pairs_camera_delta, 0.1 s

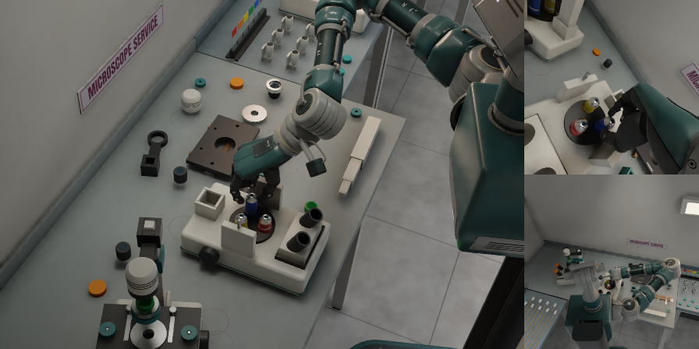R -19 43 1422, -8 68 73, -99 3 -14, 13, tips 15 27 124, 16 67 125, 6 45 70, -10 41 62, -21 41 56. Base. Camera 1186, 5 -68 -73

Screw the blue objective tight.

position x=+0 y=+0 z=+0 grip=-6 thumb thumb_x=-14 thumb_y=+5 thumb_z=+0 index index_x=+13 index_y=-5 index_z=+0 middle middle_x=+0 middle_y=+0 middle_z=+0 ring ring_x=+0 ring_y=+0 ring_z=+0 little little_x=+0 little_y=+0 little_z=+0 | base forward=+0 left=+0 turn_left=+0.0
